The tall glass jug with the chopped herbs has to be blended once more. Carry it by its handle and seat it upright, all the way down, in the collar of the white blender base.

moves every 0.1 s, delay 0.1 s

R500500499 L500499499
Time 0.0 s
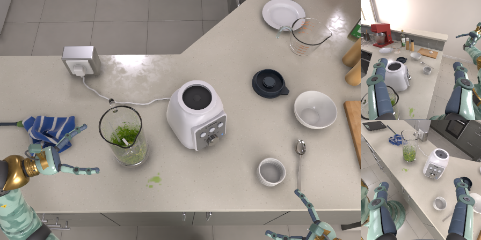C565 R551658271441550564561476575083t500451596i500549597e617684242 L455644301593507536536497407083t500550596i500451597e411700262

R500501499e501502498 L500501499
R500506499e501506495 L500507499e500507500
R500513499e501512494 L500513498e500514501
R500519499e501519498 L500519499e500520501
R501524499e499526504 L500524499e500524500
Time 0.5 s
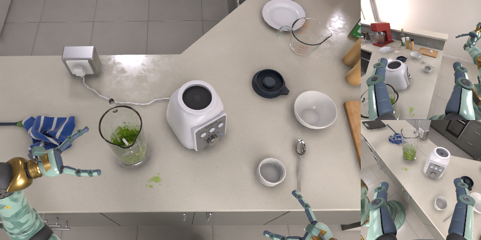C565 R551663272441550564561476575083t500451596i500549597e617689241 L455650301593507536536497407083t500550596i500451597e411705262

R501524499e499526505 L500524499e500524499
R500519498e500519501 L500519499e499519501
R500519498e501519500 L500518498e499519502
R500521499e500522500 L500521498e500522502
R500519499e501519499 L500519499e500520502
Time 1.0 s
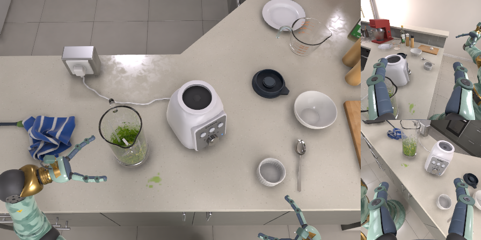C565 R551676272441550564561476575083t500450596i500549597e617702242 L455663301593507536536497407083t500550596i500451597e410718262

R500518498e501518499 L501518499e499518502
R500521498e500521501 L501520498e499521501
R501521499e500521501 L500521498e500522502
R501519499e500520500 L500520499e500521502
R500518498e500518500 L500518499e500519502
